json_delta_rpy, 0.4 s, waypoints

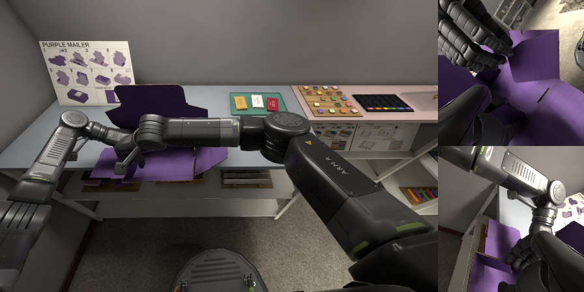R 435 247 874, 6 11 -99, 44 89 13, 31, tips 15 24 125, 21 70 125, 4 70 125, -13 70 122, -27 72 109. L 539 287 799, 22 -21 -95, 22 96 -16, 0, tips 19 -46 122, 24 -58 126, 3 -54 125, -12 -52 121, -27 -51 109. Base. Head -5 47. Camera 106 -6 1340, 63 -6 -77, -8 -100 1

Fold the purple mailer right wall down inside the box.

{"right": {"position": {"x": 43.1, "y": -39.6, "z": 16.5}, "rotation": {"roll": -6.7, "pitch": 5.3, "yaw": -3.2}, "grip": 0.36, "thumb": {"thumb_x": 0.0, "thumb_y": -1.6, "thumb_z": 0.0}, "index": {"index_x": 0.0, "index_y": 1.0, "index_z": 0.0}, "middle": {"middle_x": 0.0, "middle_y": 1.0, "middle_z": 0.0}, "ring": {"ring_x": 0.0, "ring_y": 1.5, "ring_z": 0.0}, "little": {"little_x": 0.0, "little_y": 2.1, "little_z": 0.0}}, "left": {"position": {"x": -3.9, "y": 1.1, "z": -14.3}, "rotation": {"roll": 0.8, "pitch": 1.4, "yaw": 0.0}, "thumb": {"thumb_x": -0.4, "thumb_y": -21.7, "thumb_z": -11.1}, "index": {"index_x": -4.1, "index_y": 18.2, "index_z": -8.0}, "middle": {"middle_x": 1.0, "middle_y": 8.1, "middle_z": -3.9}, "ring": {"ring_x": -0.6, "ring_y": 1.1, "ring_z": -0.1}, "little": {"little_x": -0.3, "little_y": 1.1, "little_z": -0.6}}, "base": {"forward": 0.0, "left": 0.2, "turn_left": 0.0}}
